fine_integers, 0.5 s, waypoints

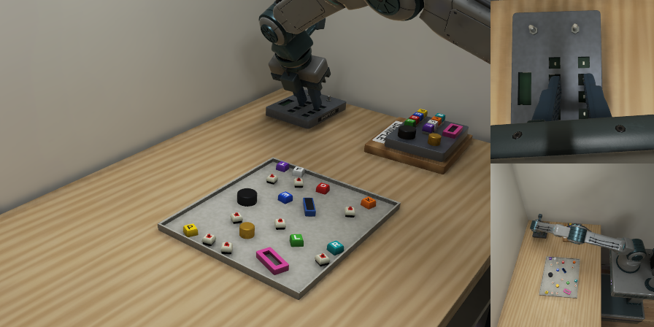R 705 -251 860, 1 -53 -85, -100 -4 1, 25. Base. Camera 81 780 1318, 54 -71 -45, -79 -62 2
70538,-25134,85962,19494,-18683,5464,2548,0,0,0

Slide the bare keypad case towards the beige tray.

71012,-24103,85784,18844,-19212,5269,2548,0,0,1
